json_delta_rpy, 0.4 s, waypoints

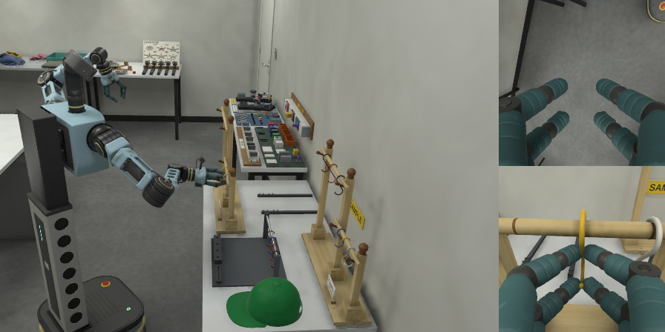R 518 -386 209, 82 -55 -16, -56 -83 1, 0, tips 19 -7 131, 19 9 131, -19 8 131, -19 -8 131. L 373 269 453, 34 -8 -94, -92 21 -34, 25, tips 18 21 131, 19 -21 131, -19 -21 131, -19 20 131. Base. Camera -606 -1681 1060, 64 65 -42, 73 -69 5

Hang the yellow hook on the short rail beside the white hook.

{"right": {"position": {"x": 3.3, "y": -2.1, "z": -7.6}, "rotation": {"roll": 0.0, "pitch": 0.0, "yaw": 0.1}, "thumb": {"thumb_x": 0.0, "thumb_y": 4.1, "thumb_z": -1.9}, "index": {"index_x": 0.0, "index_y": -8.9, "index_z": -4.0}, "middle": {"middle_x": 0.0, "middle_y": -7.1, "middle_z": -3.0}, "ring": {"ring_x": 0.0, "ring_y": 6.8, "ring_z": -3.1}}, "left": {"thumb": {"thumb_x": 0.0, "thumb_y": -0.2, "thumb_z": 0.0}, "index": {"index_x": 0.0, "index_y": -0.1, "index_z": -0.1}, "middle": {"middle_x": 0.0, "middle_y": -0.1, "middle_z": 0.0}, "ring": {"ring_x": 0.0, "ring_y": -0.2, "ring_z": 0.0}}, "base": {"forward": 0.1, "left": -0.1, "turn_left": 0.0}}
